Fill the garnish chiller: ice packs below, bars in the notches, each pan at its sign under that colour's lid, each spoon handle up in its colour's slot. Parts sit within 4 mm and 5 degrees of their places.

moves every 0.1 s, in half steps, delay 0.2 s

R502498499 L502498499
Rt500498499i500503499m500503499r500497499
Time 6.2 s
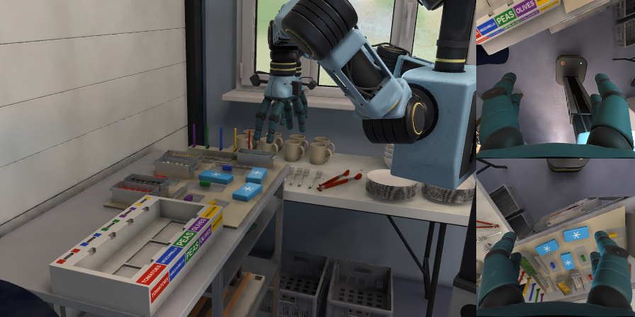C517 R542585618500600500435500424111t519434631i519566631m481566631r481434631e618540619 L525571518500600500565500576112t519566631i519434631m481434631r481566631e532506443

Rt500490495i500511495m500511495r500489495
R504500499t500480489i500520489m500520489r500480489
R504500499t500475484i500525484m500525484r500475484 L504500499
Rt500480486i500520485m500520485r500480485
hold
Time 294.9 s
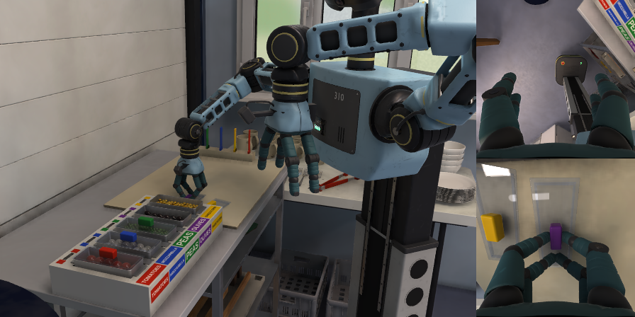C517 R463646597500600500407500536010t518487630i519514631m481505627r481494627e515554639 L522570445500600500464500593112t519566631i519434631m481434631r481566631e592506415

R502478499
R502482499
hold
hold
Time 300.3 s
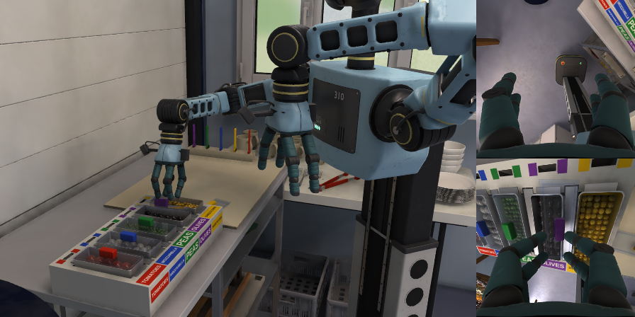C517 R453621541494596473532528591024t518480631i519521632m481520631r481480631e497572621 L522570445500600500464500593112t519566631i519434631m481434631r481566631e592506415

hold
hold
hold
hold
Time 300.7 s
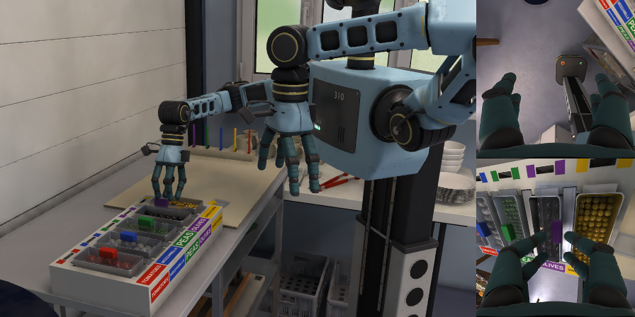C517 R453622542493595470532531589024t518480631i519521632m481520631r481480631e499571623 L522571445500600500464500593112t519566631i519434631m481434631r481566631e592506415

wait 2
R503500501
R503502501
R503510498
R504518495
R502524492
R502526492
R501520494
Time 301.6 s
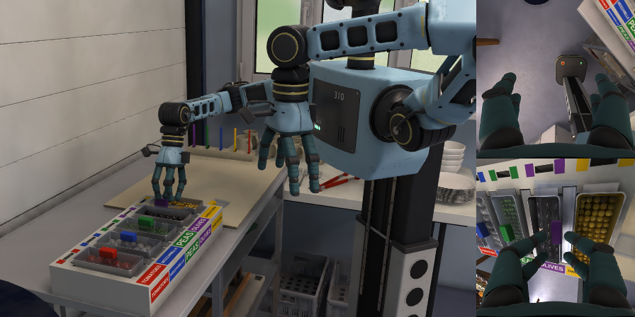C517 R453623542493595470532531589024t518480631i519521632m481520631r481480631e499572623 L522570445500600500464500593112t519566631i519434631m481434631r481566631e592506415

hold
R502504499
Rt500505500i500494500m500496500r500506500
hold
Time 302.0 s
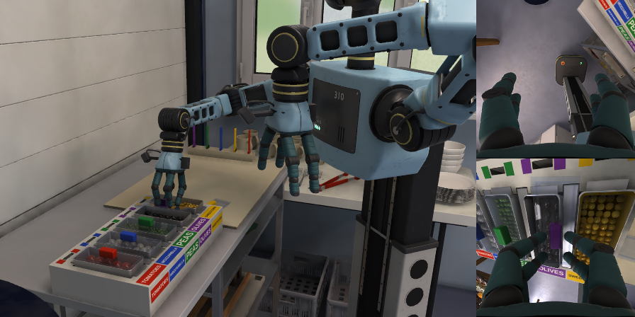C517 R453626541493595470532531590024t518480631i519520631m481520631r481480631e498573622 L522570445500600500464500593112t519566631i519434631m481434631r481566631e592506415

Rt500505500
Rt500500499i500495500m500496501r500505500
Rt500499500m500496501
Rt500512495i500482492m500484493r500517492
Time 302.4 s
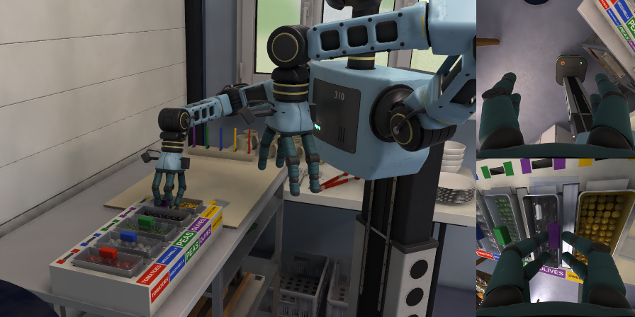C517 R453627541493595470532531590016t518483631i519516631m481517631r481484631e498573622 L522570445500600500464500593112t519566631i519434631m481434631r481566631e592506415

Rt500523490i500469481m500470483r500531482
Rt500527486i500464475m500467478r500534476
Rt500523488i500468479m500478485r500523484
R502498499t500521490i500470482m500480487r500520487
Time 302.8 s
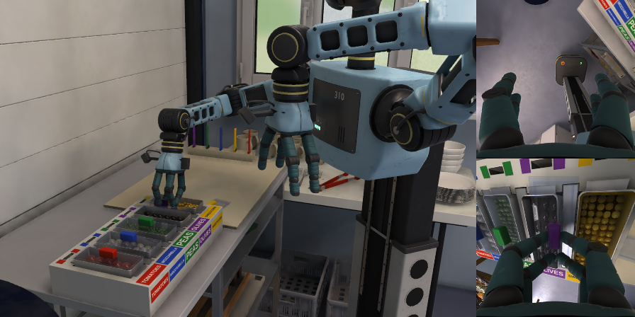C517 R453627541493595470532531590010t518485630i519512631m481506628r481495627e498574622 L522570445500600500464500593112t519566631i519434631m481434631r481566631e592506415

R502496499t500519491i500472484m500481489r500518489
R502492499t500519492i500473485m500482490r500517490
R502486499t500518492i500474485m500483490
R502482496504500499500m500484491r500516491
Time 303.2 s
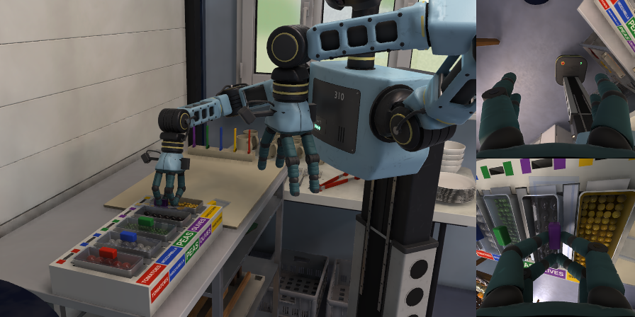C517 R453627541493595470532531590010t518486630i519512631m481506627r481496627e498574622 L522570445500600500464500593112t519566631i519434631m481434631r481566631e592506415

R503480493506498498500t500517493i500475486
R504480488512498497500i500476487m500485492r500515492
R504482481518500495500
R507486474526500495500t500516493m500486492r500514492
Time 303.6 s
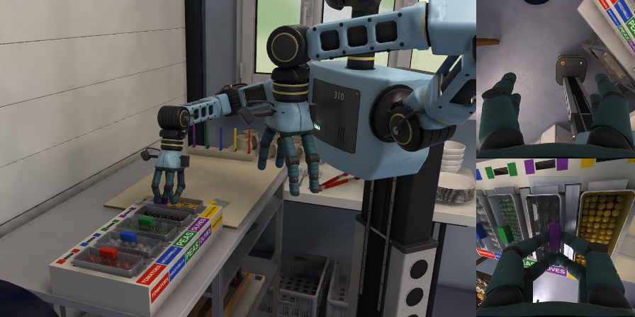C517 R453625540493596471532529590010t518486630i519512631m481506627r481496627e497573621 L522570445500600500464500593112t519566631i519434631m481434631r481566631e592506415

R506490470530500495500i500477488m500486493
R506496470532498494500t500516494m500487493
R507500471530498495500t500515494r500513493
R506504477524500496500
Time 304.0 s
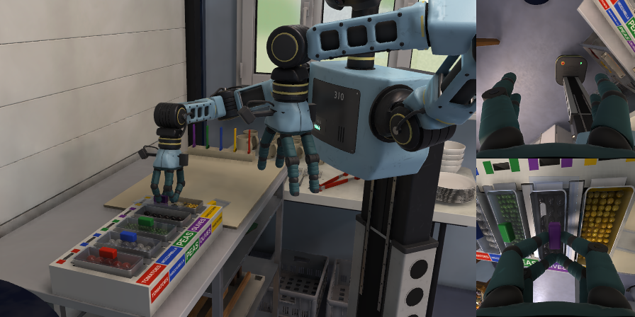C517 R454623537496598483533518593010t518486630i519512631m481506628r481496627e492575614 L522570445500600500464500593112t519566631i519434631m481434631r481566631e592506415

R505506482519500497500i500478489m500488493
R505506490i500479490m500488494r500512494
Rt500514494m500489494
R503502498503500501500i500480490r500511494
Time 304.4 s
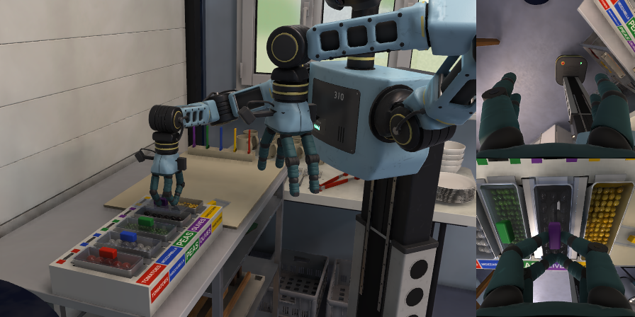C517 R454623533499600497533503594010t518486630i519512631m481507628r481496627e487577604 L522571445500600500464500593112t519566631i519434631m481434631r481566631e592506415

hold
hold
hold
hold
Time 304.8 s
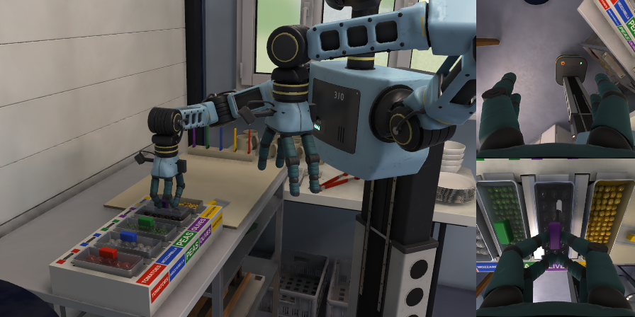C517 R455624532499600500533500595010t518486630i519513631m481507628r481495628e486577602 L522570445500600500464500593112t519566631i519434631m481434631r481566631e592506415

hold
hold
hold
hold
hold
R502500503
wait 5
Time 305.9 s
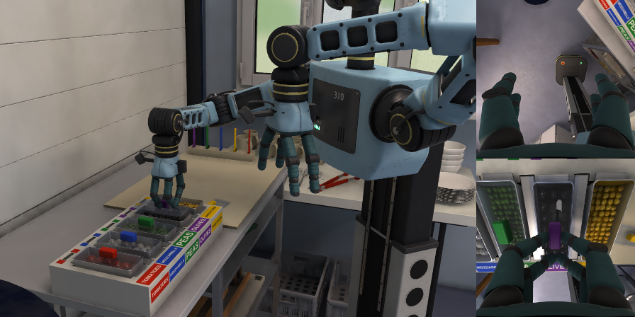C517 R455624533499600500533500595010t518486630i519513631m481507628r481495628e486577602 L522571445500600500464500593112t519566631i519434631m481434631r481566631e592506415

R502500503
hold
R504504502
R504512502
R503522501
R501522502
hold
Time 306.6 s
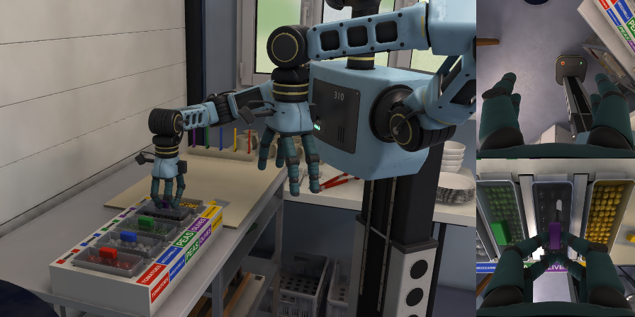C517 R455625533499600500533500595010t518486630i519513631m481507628r481495628e487577602 L522571445500600500464500593112t519566631i519434631m481434631r481566631e592506415

hold
hold
Rt500515494i500478490m500487494r500513493
hold
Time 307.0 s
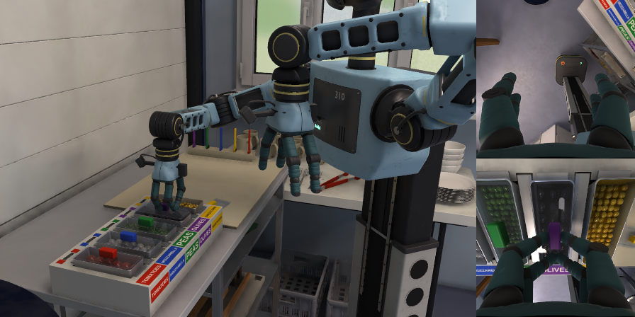C517 R455626533499600500533500595010t518486630i519512630m481507628r481495628e487578602 L522570445500600500464500593112t519566631i519434631m481434631r481566631e592506415

hold
R501504502
R501498502
R503494501
R503492501
R503492501t500514495i500479490m500489494r500512494
R503492498
